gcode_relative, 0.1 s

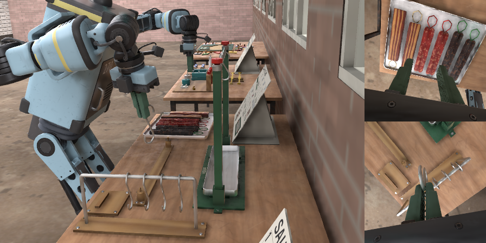R 367 -551 312, 11 24 -97, 89 -46 -1, 4. L 368 354 273, 0 1 -100, 0 -100 -1, 40. Base. Camera 617 -1490 576, -15 95 -29, 99 15 -4

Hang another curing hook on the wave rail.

T1 G91 G1 X5.6 Y21.9 Z5.3 A0.0 B0.0 C-3.0 S0.1
